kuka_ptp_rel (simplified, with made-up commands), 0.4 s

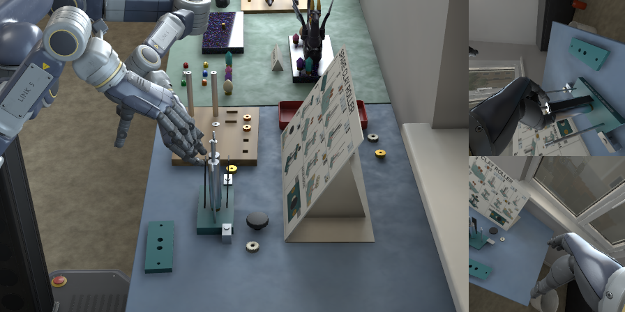R joints 93 94 -40 90 95 -103 1, 361 -471 386, 0 0 -100, 100 0 0, 96, tips 15 -12 123, 21 106 124, 4 106 125, -13 107 122, -28 104 102. L joints 0 79 -92 104 30 -61 10, 412 -180 156, 69 -4 -72, 5 100 -1, 15, tips 15 -26 124, 15 -68 125, 6 -44 74, -10 -40 66, -21 -39 59. Torso joints 544. Base. Camera 531 -1569 1100, -3 83 -56, 100 1 -3

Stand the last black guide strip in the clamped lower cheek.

L: PTP_REL {A1 3.08, A2 0.85, A3 0.88, A4 2.15, A5 1.92, A6 0.18, A7 -1.69}
L: GRIP(14.3)
